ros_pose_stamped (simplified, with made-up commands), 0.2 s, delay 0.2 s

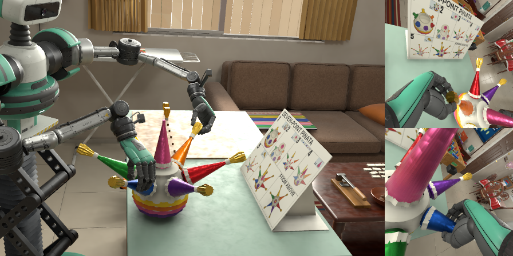R 523 -175 158, -8 -17 -98, 96 -26 -3, 30, tips 13 24 124, 21 70 125, 4 68 125, -12 65 121, -28 78 109. L 603 195 217, -12 -93 -36, -82 -11 56, 21, tips 15 -25 124, 22 -63 125, 3 -59 126, -13 -54 122, -28 -56 109. Base. Camera 938 -1227 801, -23 90 -37, 96 27 7
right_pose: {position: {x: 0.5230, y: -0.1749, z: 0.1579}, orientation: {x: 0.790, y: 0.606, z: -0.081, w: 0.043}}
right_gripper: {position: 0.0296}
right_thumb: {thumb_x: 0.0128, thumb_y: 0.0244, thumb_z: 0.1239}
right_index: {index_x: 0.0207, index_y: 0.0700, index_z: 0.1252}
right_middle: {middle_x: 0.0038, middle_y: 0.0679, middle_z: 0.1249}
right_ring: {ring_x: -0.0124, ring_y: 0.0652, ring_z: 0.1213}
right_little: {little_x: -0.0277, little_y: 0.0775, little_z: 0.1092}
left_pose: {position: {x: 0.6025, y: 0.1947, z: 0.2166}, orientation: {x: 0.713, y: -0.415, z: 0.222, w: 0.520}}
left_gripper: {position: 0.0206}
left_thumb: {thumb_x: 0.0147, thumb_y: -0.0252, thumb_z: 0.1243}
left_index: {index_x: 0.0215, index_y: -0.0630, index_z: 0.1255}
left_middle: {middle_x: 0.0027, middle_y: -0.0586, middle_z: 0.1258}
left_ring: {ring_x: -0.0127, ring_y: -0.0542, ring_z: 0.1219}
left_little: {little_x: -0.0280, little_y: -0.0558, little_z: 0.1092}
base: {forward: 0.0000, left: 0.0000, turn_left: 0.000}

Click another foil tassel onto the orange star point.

right_pose: {position: {x: 0.5226, y: -0.1762, z: 0.1567}, orientation: {x: 0.789, y: 0.608, z: -0.080, w: 0.040}}
right_gripper: {position: 0.0147}
right_thumb: {thumb_x: 0.0204, thumb_y: 0.0535, thumb_z: 0.1139}
right_index: {index_x: 0.0205, index_y: 0.0540, index_z: 0.1209}
right_middle: {middle_x: 0.0047, middle_y: 0.0593, middle_z: 0.1226}
right_ring: {ring_x: -0.0118, ring_y: 0.0611, ring_z: 0.1202}
right_little: {little_x: -0.0278, little_y: 0.0744, little_z: 0.1091}
left_pose: {position: {x: 0.6034, y: 0.1986, z: 0.2187}, orientation: {x: 0.712, y: -0.417, z: 0.217, w: 0.522}}
left_gripper: {position: 0.0058}
left_thumb: {thumb_x: 0.0178, thumb_y: -0.0571, thumb_z: 0.1129}
left_index: {index_x: 0.0202, index_y: -0.0446, index_z: 0.1186}
left_middle: {middle_x: 0.0047, middle_y: -0.0467, middle_z: 0.1198}
left_ring: {ring_x: -0.0127, ring_y: -0.0541, ring_z: 0.1219}
base: {forward: 0.0001, left: -0.0002, turn_left: 0.000}
